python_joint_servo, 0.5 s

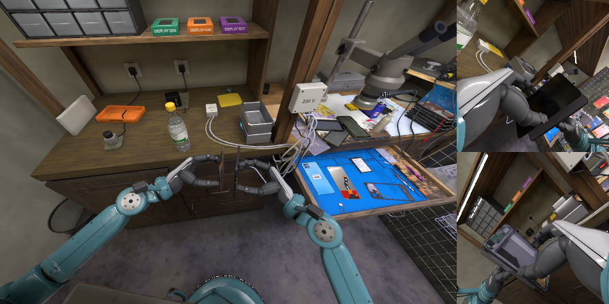R joints 3 12 -19 125 66 -34 38, 429 5 223, 0 100 0, 100 0 0, 57, tips 14 10 124, 21 80 125, 4 83 126. L joints 3 37 -18 126 92 -21 30, 431 76 223, 1 -100 -1, -100 -1 0, 54, tips 14 -12 125, 21 -78 125, 4 -82 125. Torso joints 197. Base. Camera 194 11 585, 65 9 -75, 14 -99 0
right.servo_j([0.048, 0.218, -0.333, 2.182, 1.155, -0.600, 0.660])
right.gripper.move(0.057)
right.move_thumb(0.014, 0.010, 0.124)
right.move_index(0.021, 0.080, 0.125)
right.move_middle(0.004, 0.083, 0.126)
left.servo_j([0.055, 0.640, -0.314, 2.197, 1.603, -0.368, 0.529])
left.gripper.move(0.054)
left.move_thumb(0.014, -0.012, 0.125)
left.move_index(0.021, -0.078, 0.125)
left.move_middle(0.004, -0.082, 0.125)
torso.move(0.197)
base.move(0.000, 0.000, 0.000)

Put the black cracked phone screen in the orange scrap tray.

right.servo_j([0.049, 0.219, -0.332, 2.180, 1.158, -0.600, 0.659])
right.gripper.move(0.043)
right.move_thumb(0.017, 0.036, 0.120)
right.move_index(0.020, 0.065, 0.123)
right.move_middle(0.004, 0.072, 0.123)
left.servo_j([0.057, 0.640, -0.316, 2.196, 1.599, -0.368, 0.532])
left.gripper.move(0.039)
left.move_thumb(0.017, -0.039, 0.119)
left.move_index(0.020, -0.063, 0.123)
left.move_middle(0.004, -0.073, 0.124)
base.move(0.011, 0.136, -0.113)
